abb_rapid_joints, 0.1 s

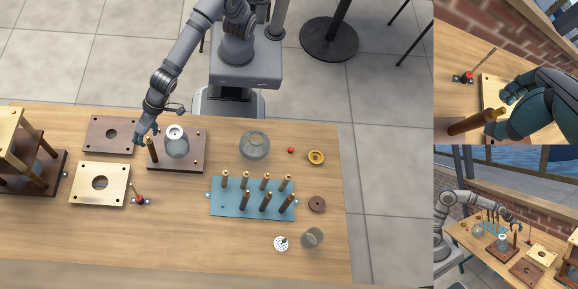R joints 25 23 -7 96 -6 25 14, 511 -272 211, 0 0 -100, 77 -64 0, 39, tips 13 14 105, 18 65 105, 3 65 106. Torso joints 469. Base. Camera 1012 -47 1206, -45 0 -90, -6 100 3
MoveAbsJ [25.0,22.7,-6.9,96.1,-6.4,24.8,14.4], vmax, fine, tool0;
g_MoveTo 38.5;
Set_thumb [12.9,13.7,104.8];
Set_index [17.9,64.7,105.3];
Set_middle [3.0,64.9,105.8];
Set_torso [468.7];
Set_base [0.0,0.0,0.0];

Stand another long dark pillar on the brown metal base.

MoveAbsJ [23.3,20.5,-5.8,93.0,-6.6,30.1,13.9], vmax, fine, tool0;
Set_thumb [13.2,13.2,104.7];
Set_index [17.9,64.8,105.3];
Set_middle [3.0,65.0,105.8];
